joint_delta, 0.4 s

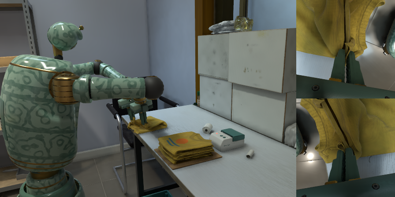R joints 102 26 -97 106 104 -91 19, 512 -61 804, 14 8 -99, 99 0 14, 3. L joints 109 23 -106 108 106 -84 20, 497 52 803, 13 -7 -99, -99 1 -13, 5. Torso joints 195. Base. Camera -42 -1142 1228, 46 85 -24, 87 -49 -6

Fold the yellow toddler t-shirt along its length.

R499498502489501501491497 L498498502488501500490495 B493500500
